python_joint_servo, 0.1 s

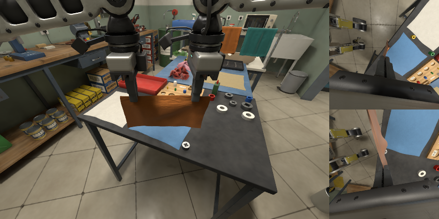R joints 126 26 -108 96 -58 87 -26, 416 -84 249, 0 0 -100, 100 0 0, 2. L joints 111 28 -89 97 110 -99 -20, 416 85 248, 0 -1 -100, 100 0 0, 2. Torso joints 373. Base. Head 0 39. Camera 126 0 437, 78 0 -63, 0 -100 0
right.servo_j([2.198, 0.458, -1.878, 1.683, -1.016, 1.515, -0.450])
right.gripper.move(0.002)
left.servo_j([1.943, 0.496, -1.551, 1.687, 1.928, -1.720, -0.349])
left.gripper.move(0.002)
torso.move(0.373)
base.move(0.000, 0.000, 0.000)
head.move(0.000, 0.682)

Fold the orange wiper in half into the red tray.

right.servo_j([2.197, 0.457, -1.877, 1.682, -1.017, 1.513, -0.450])
right.gripper.move(0.001)
left.servo_j([1.944, 0.496, -1.551, 1.687, 1.928, -1.721, -0.348])
left.gripper.move(0.000)
base.move(0.005, 0.000, 0.122)
head.move(0.002, 0.681)
